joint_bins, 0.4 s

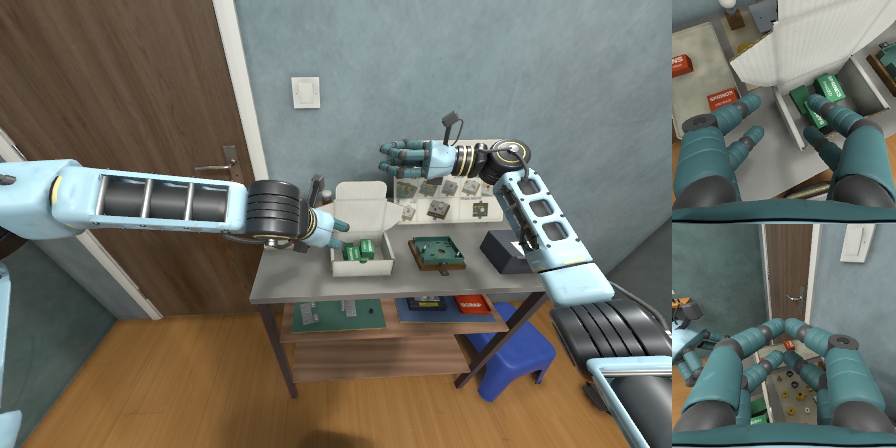R joints 69 22 -32 63 -64 67 -146, 630 -38 246, 17 98 -6, 98 -17 -1, 0, tips 19 -6 130, 19 8 131, -19 6 130, -19 -7 130. L joints 123 43 -111 124 -114 61 -15, 520 82 109, 69 -18 -70, -26 -97 0, 43, tips 19 29 131, 19 -30 131, -19 -29 131, -19 29 131. Torso joints 451. Base. Camera 140 11 429, 79 10 -61, 13 -99 0

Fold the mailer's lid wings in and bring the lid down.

125 118 120 137 120 111 134 0 128 128 128 128 128 128 128 128 128 128 128 128 124 194 117 141 141 70 31 98 128 128 128 128 128 128 128 128 128 128 128 128 128 128 128 128
